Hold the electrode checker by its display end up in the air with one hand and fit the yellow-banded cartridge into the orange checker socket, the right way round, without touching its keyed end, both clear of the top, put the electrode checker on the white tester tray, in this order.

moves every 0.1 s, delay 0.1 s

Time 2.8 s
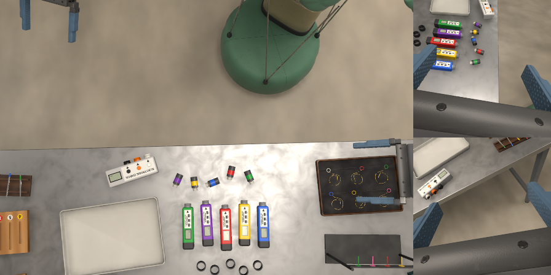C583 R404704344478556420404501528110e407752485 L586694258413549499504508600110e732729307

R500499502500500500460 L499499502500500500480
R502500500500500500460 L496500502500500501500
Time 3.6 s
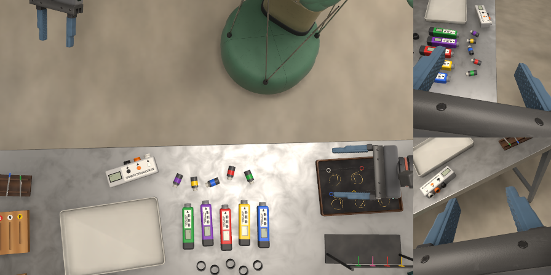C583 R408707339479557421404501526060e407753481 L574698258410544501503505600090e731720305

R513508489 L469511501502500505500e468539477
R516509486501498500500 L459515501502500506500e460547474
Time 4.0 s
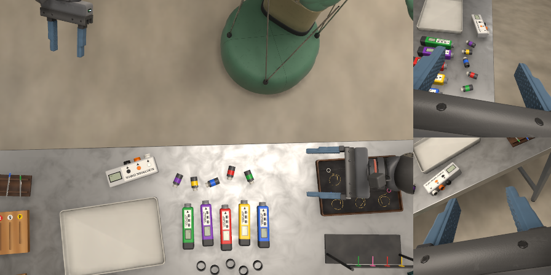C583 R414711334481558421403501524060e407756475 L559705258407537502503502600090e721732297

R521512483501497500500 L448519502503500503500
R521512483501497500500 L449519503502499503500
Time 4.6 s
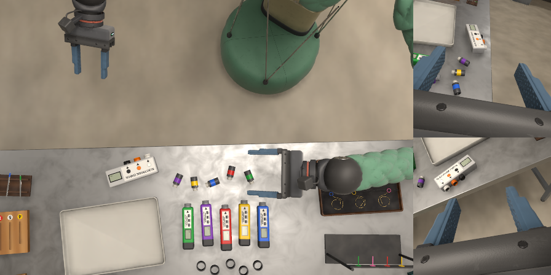C583 R427720322486561422402500518060e409762462 L526718259406534504503496600090e690753283

R522511482501497500500 L449521501502497497500
R521511482501497500500 L450521501502497496500
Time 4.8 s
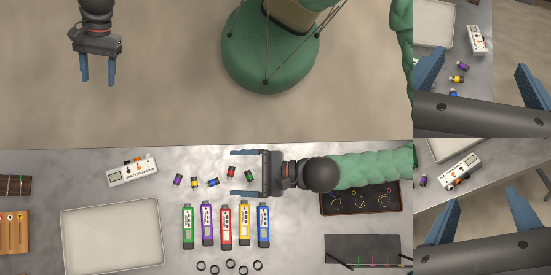C583 R431722318487561422401500517060e410764458 L515722259406535503501495600090e680758280

R499497503500500500500 L502500500500500500500
R490490513
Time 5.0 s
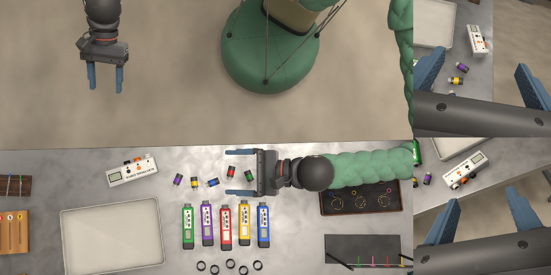C583 R435725314488562422401500515060e411765453 L515722259406535503501495600090e677758279

R493493509 L498499501500500500500
R501501498500500500500
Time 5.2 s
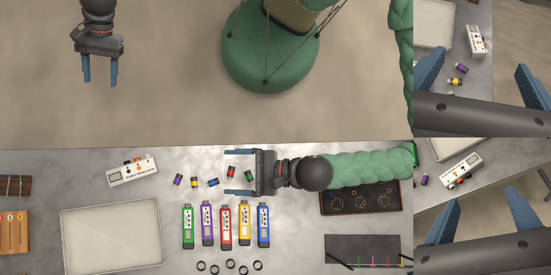C583 R432722318487561422401500516060e410764457 L514722259406535503501495600090e676759279

hold
R502498500 L502499500
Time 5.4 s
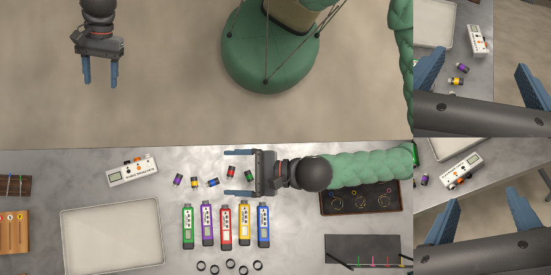C583 R431723317487561422401500516060e410764456 L514723259407536502501495600090e676759279

Le500494497
L501499500e503487495
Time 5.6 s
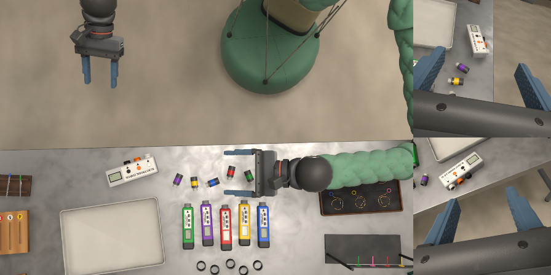C583 R432723317487561422401500516060e410764456 L514723259407536503501495600090e676759279

R501498501 Le504486495
hold
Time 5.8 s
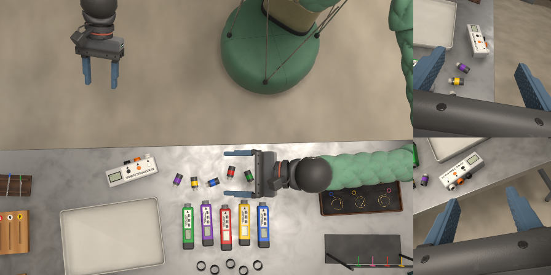C583 R432723317487561422401500516060e410764456 L514723258407536503501495600090e678756278

hold
hold
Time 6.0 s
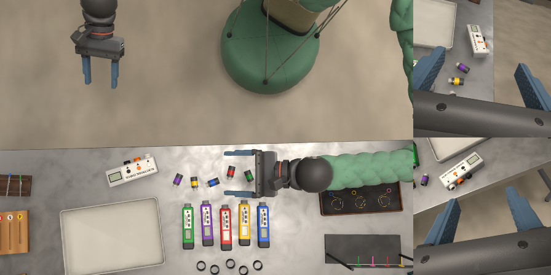C583 R432723317487561422401499516060e410764456 L514723258407535503501495600090e679754277

hold
hold
Le501492497
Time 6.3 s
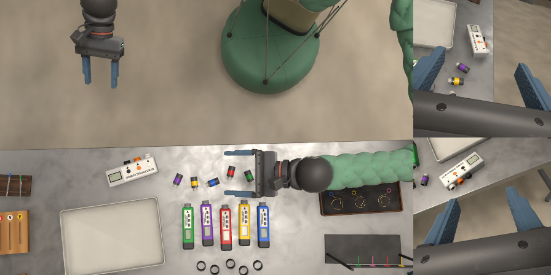C583 R432723317487561422401499516060e410764456 L514723258407535503501495600090e679754278

Le506481494
Le508475493
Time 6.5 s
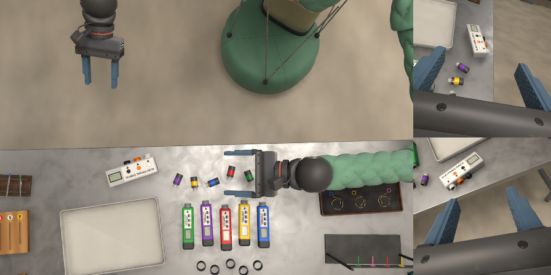C583 R432723317487561422401500516060e410764456 L514723258407535503501495600090e679752277

R501498501 Le507476493
Le506476494
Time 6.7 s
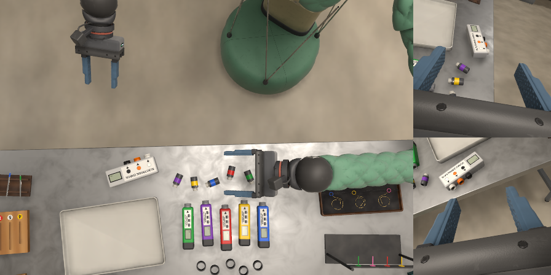C583 R432723317487561422401499516060e410764456 L514723258407535503501495600090e682747276

Le504476494
Le505478495
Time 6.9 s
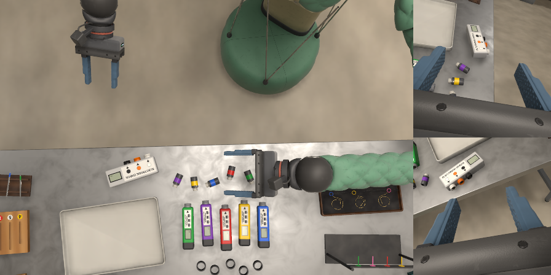C583 R432722317487561422401499516060e410764456 L514723258406535503501495600090e684741275

Le503484496
hold
